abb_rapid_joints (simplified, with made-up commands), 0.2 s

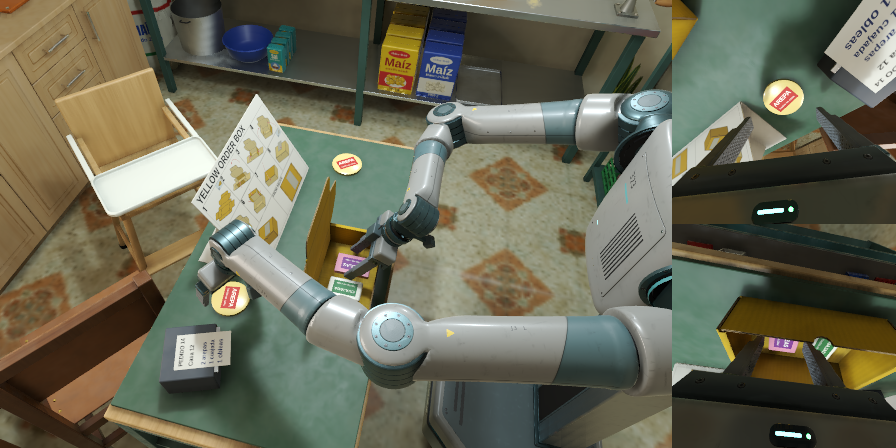R joints 64 20 -84 111 35 -93 85, 612 -20 41, 50 1 -87, -2 100 0, 71. L joints 83 16 -89 45 86 -64 -1, 878 148 96, 30 -17 -94, 50 87 0, 118. Torso joints 736. Base. Camera 524 606 1004, 13 -60 -79, -97 -24 2
T_ROB_R: MoveAbsJ [63.5,20.3,-84.4,111.4,35.2,-93.4,85.2], v10, fine, tool0;
T_ROB_R: g_MoveTo 71.1;
T_ROB_L: MoveAbsJ [82.9,16.0,-89.4,45.1,86.2,-64.0,-0.7], v10, fine, tool0;
T_ROB_L: g_MoveTo 118.0;
Set_torso [736.3];
Set_base [0.0,0.0,0.0];

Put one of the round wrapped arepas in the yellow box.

T_ROB_R: MoveAbsJ [67.9,20.2,-80.6,114.4,41.5,-99.9,87.5], v300, fine, tool0;
T_ROB_R: g_MoveTo 74.1;
T_ROB_L: MoveAbsJ [82.8,16.0,-89.4,45.0,86.2,-64.0,-0.8], v10, fine, tool0;
